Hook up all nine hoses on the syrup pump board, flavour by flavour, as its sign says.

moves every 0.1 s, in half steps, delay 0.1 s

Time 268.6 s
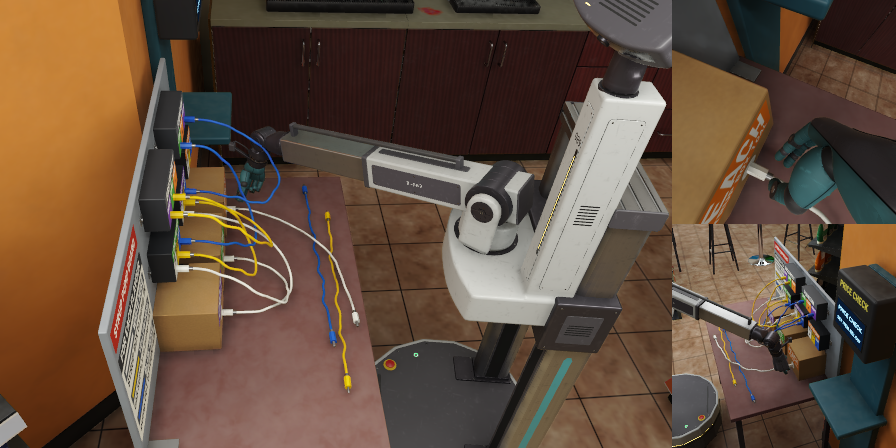C542 R442816635472575440491560580024t515528622i524567623m506567623r491531578l482532570e480759625

R547472579493476504500
R536482562496482505500
R523492540498490504500
R510496520
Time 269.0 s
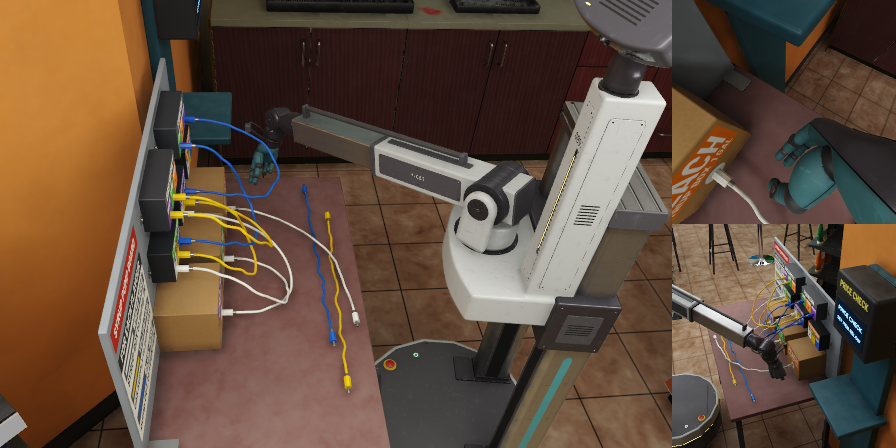C542 R452811650480572433477563575024t515528622i524567623m506567623r491531578l482532570e489755645

hold
hold
hold
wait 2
R498502497
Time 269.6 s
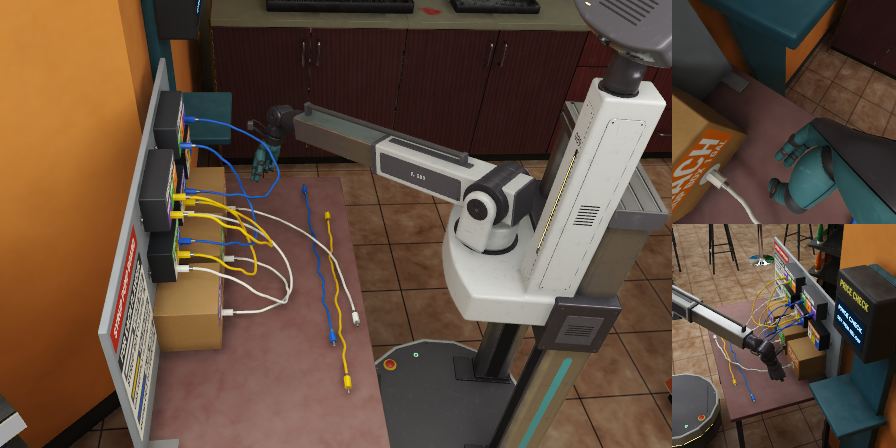C542 R452810651480572433477563574024t515528622i524567623m506567623r491531578l482532570e490754646

hold
R499500498
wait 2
B497501500
B488503500
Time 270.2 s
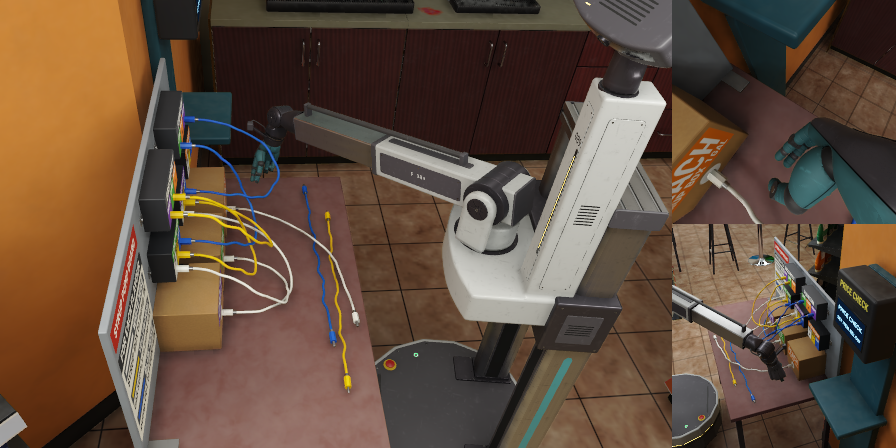C542 R452811651480572433477563575024t515528622i524567623m506567623r491531578l482532570e490754646

B476505500
B464508500
R504494500500500500500 B454510500
R503496498 B447512500
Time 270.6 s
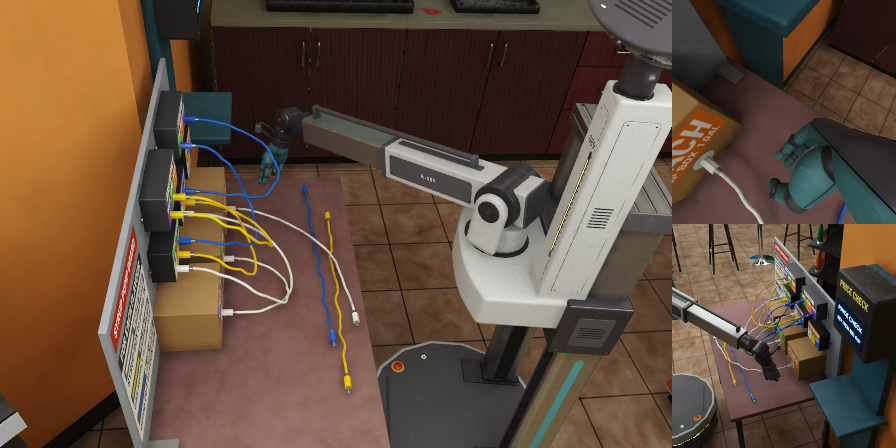C542 R464811647480572433477563574024t515528622i524567623m506567623r491531578l482532570e505754642

B442513500
B440513499
B439513499
B443512500
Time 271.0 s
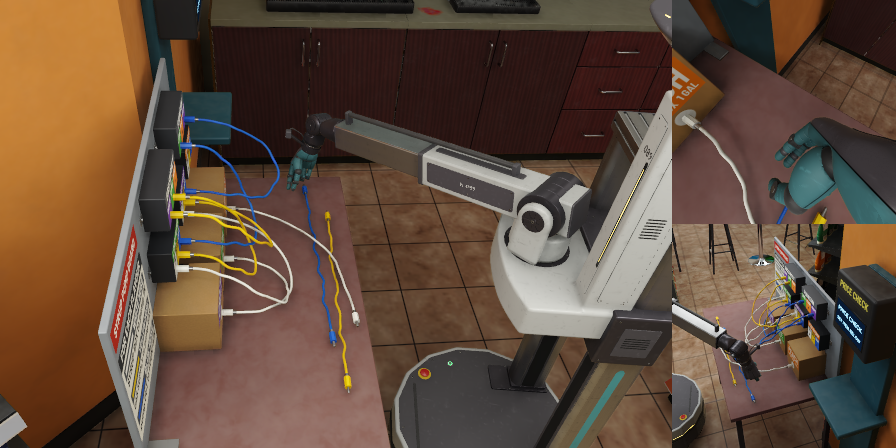C542 R486811642480572433477563574024t515528622i524567623m506567623r491531578l482532570e524754637

B450511500
B458510500
B469507500
B480504500
